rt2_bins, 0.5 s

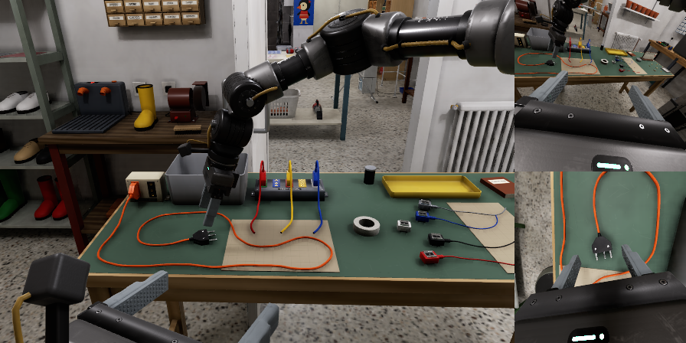R 670 -371 928, 30 17 -94, 49 -87 -1, 74. L 476 60 1111, -18 -96 -22, -98 18 3, 110. Camera 364 289 1358, 24 -88 -42, -97 -25 -2

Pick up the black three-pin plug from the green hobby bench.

0 129 128 121 128 128 128 83 128 128 128 128 128 128 0
